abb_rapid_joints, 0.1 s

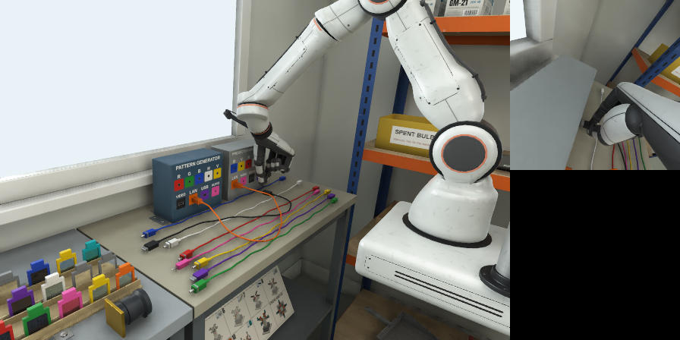R joints -4 28 109 -66 65 120, 613 -100 64, 15 -2 -99, -13 -99 0, 0, tips 21 58 177, 24 75 178, 9 62 100, -14 58 89, -30 56 80. Torso joints 486. Base. Camera 6 783 427, 56 -77 -30, -79 -60 6
MoveAbsJ [-4.5,27.9,108.5,-65.9,64.8,119.8], vmax, fine, tool0;
g_MoveTo 0.0;
Set_thumb [21.0,57.8,176.5];
Set_index [23.7,74.8,178.4];
Set_middle [8.8,61.8,100.3];
Set_ring [-13.9,57.6,88.9];
Set_little [-30.4,56.5,80.4];
Set_torso [486.2];
Set_base [0.0,0.0,0.0];

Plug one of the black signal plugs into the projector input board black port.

MoveAbsJ [-3.4,24.2,111.9,-66.5,63.2,116.0], vmax, fine, tool0;
Set_thumb [22.0,61.7,175.6];
Set_index [24.4,70.2,177.1];
Set_middle [8.8,61.8,98.1];
Set_ring [-13.9,58.1,86.9];
Set_little [-29.8,56.6,79.1];
